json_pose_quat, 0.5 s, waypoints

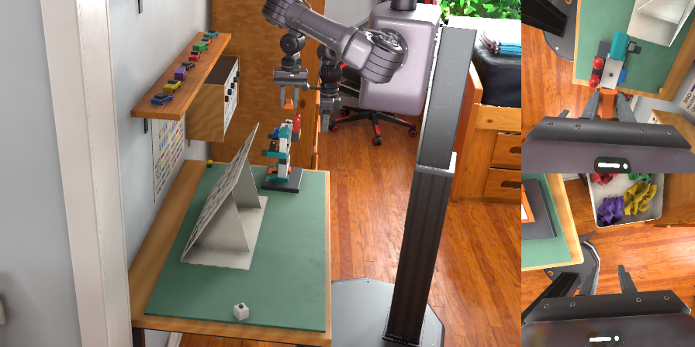R 304 -321 139, 0 0 -100, 18 -98 0, 36. L 393 -102 286, -1 1 -100, 94 34 0, 31. Base. Camera -101 1712 954, 27 -85 -45, -94 -32 4
{"right": {"position": [0.304, -0.321, 0.139], "rotation": [0.000, -0.996, -0.088, 0.000], "gripper": 0.036}, "left": {"position": [0.393, -0.102, 0.286], "rotation": [0.005, -0.574, -0.819, -0.003], "gripper": 0.031}, "base": [0.000, 0.000, 0.000]}

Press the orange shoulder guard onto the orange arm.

{"right": {"position": [0.304, -0.320, 0.139]}, "left": {"position": [0.397, -0.128, 0.242], "rotation": [0.000, -0.641, -0.768, 0.002], "gripper": 0.026}}
